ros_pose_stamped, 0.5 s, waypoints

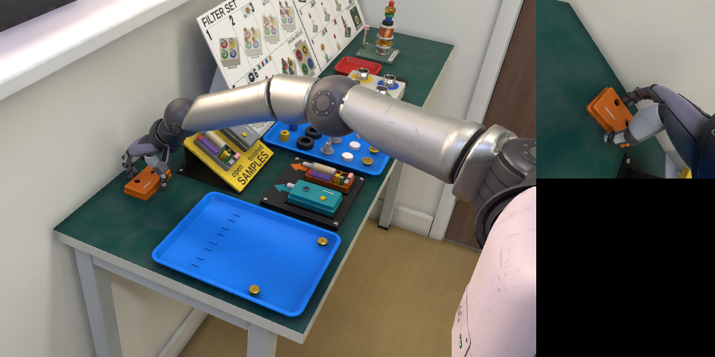R 689 -367 18, -1 -14 -99, 99 -17 1, 61, tips 13 3 104, 20 76 105, 6 76 105, -8 33 55. Base. Camera 259 443 697, 17 -78 -60, -96 -26 6
pose: {position: {x: 0.6886, y: -0.3667, z: 0.0180}, orientation: {x: 0.762, y: 0.644, z: -0.050, w: 0.051}}
gripper: {position: 0.0608}
thumb: {thumb_x: 0.0126, thumb_y: 0.0028, thumb_z: 0.1043}
index: {index_x: 0.0198, index_y: 0.0758, index_z: 0.1054}
middle: {middle_x: 0.0055, middle_y: 0.0765, middle_z: 0.1049}
ring: {ring_x: -0.0082, ring_y: 0.0334, ring_z: 0.0549}
base: {forward: 0.0000, left: 0.0000, turn_left: 0.000}

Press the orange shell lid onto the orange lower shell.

pose: {position: {x: 0.6886, y: -0.3667, z: 0.0178}, orientation: {x: 0.762, y: 0.644, z: -0.050, w: 0.050}}
gripper: {position: 0.0420}
thumb: {thumb_x: 0.0127, thumb_y: 0.0130, thumb_z: 0.1043}
index: {index_x: 0.0198, index_y: 0.0663, index_z: 0.1054}
middle: {middle_x: 0.0055, middle_y: 0.0668, middle_z: 0.1049}
ring: {ring_x: -0.0082, ring_y: 0.0334, ring_z: 0.0550}
base: {forward: 0.0000, left: -0.0002, turn_left: 0.000}
